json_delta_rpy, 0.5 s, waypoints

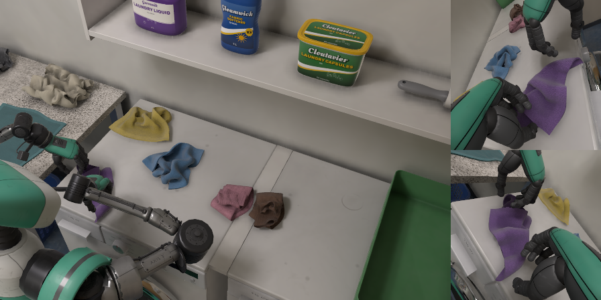R 375 10 935, 0 0 -100, 90 44 0, 37, tips 15 21 124, 21 73 125, 4 73 125, -12 73 122, -28 75 109. L 448 153 932, 1 0 -100, -47 88 0, 25, tips 15 -29 124, 21 -67 125, 4 -70 125, -12 -67 122, -28 -70 109. Base. Camera -224 -719 2066, 62 30 -72, 44 -90 0

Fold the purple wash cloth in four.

{"right": {"position": {"x": -1.6, "y": 0.6, "z": -7.8}, "rotation": {"roll": 0.2, "pitch": 0.2, "yaw": 20.5}, "grip": 0.39, "thumb": {"thumb_x": 0.1, "thumb_y": -0.3, "thumb_z": 0.0}, "index": {"index_x": 0.0, "index_y": 0.1, "index_z": 0.0}, "middle": {"middle_x": 0.0, "middle_y": 0.1, "middle_z": 0.0}, "ring": {"ring_x": 0.0, "ring_y": 0.1, "ring_z": 0.0}, "little": {"little_x": 0.1, "little_y": 0.2, "little_z": 0.0}}, "left": {"position": {"x": -1.1, "y": 0.4, "z": -8.8}, "rotation": {"roll": -0.3, "pitch": -0.2, "yaw": -5.0}, "grip": 0.12, "thumb": {"thumb_x": 0.6, "thumb_y": -5.9, "thumb_z": -1.4}, "index": {"index_x": 0.0, "index_y": 3.5, "index_z": 0.0}, "middle": {"middle_x": 0.0, "middle_y": 2.8, "middle_z": -0.5}, "ring": {"ring_x": 0.0, "ring_y": -0.3, "ring_z": 0.0}, "little": {"little_x": 0.1, "little_y": 0.4, "little_z": 0.0}}, "base": {"forward": 0.0, "left": -0.2, "turn_left": 0.0}}
